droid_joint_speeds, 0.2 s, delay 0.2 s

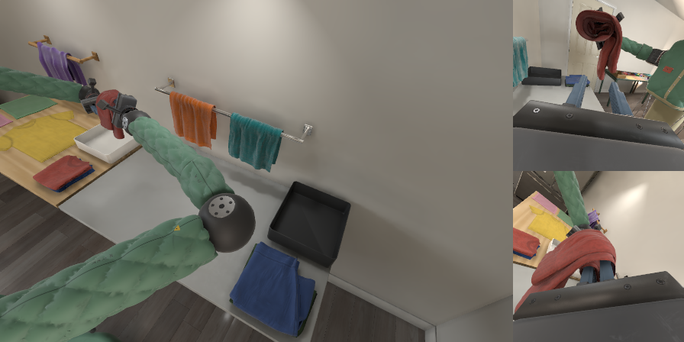R joints 102 39 -101 110 123 1 94, 793 101 524, 34 94 -8, 50 -10 86, 6. L joints 111 44 -135 82 -151 -86 62, 822 228 426, -34 -94 9, -94 34 0, 41. Torso joints 738. Base. Camera 288 -693 1011, 66 26 -70, 45 -89 9

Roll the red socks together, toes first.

[-0.06, 0.01, 0.07, -0.01, 0.32, -0.05, 0.34, 0.97, 0.00, 0.00, 0.00, 0.00, 0.00, 0.00, 0.00, 0.63, -0.001, 0.000, 0.000, 0.00]
